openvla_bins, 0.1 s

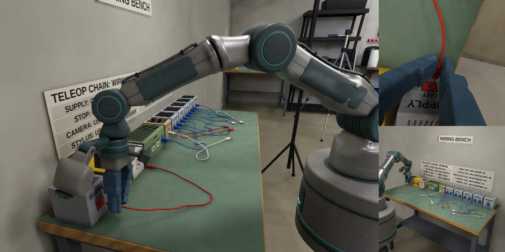R -181 197 549, -4 98 20, -26 18 -95, 9. Base. Camera 1239, 0 -94 -34

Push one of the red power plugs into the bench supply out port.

128 128 128 128 128 128 1 128 128 128
